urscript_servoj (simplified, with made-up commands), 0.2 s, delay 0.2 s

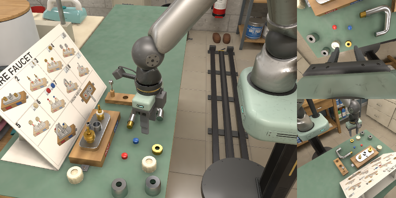R joints -52 30 -19 108 13 44 37, 430 294 121, 0 0 -100, -20 -98 0, 47. Torso joints 513. Camera 334 832 644, 14 -77 -62, -99 -17 -1
servoj([-0.9070, 0.5150, -0.3269, 1.8915, 0.2300, 0.7703, 0.6505])
rq_move(145)
set_torso([0.513])

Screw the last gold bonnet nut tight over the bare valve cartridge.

servoj([-0.7822, 0.5562, -0.1323, 1.9903, 0.1180, 0.5994, -0.0276])
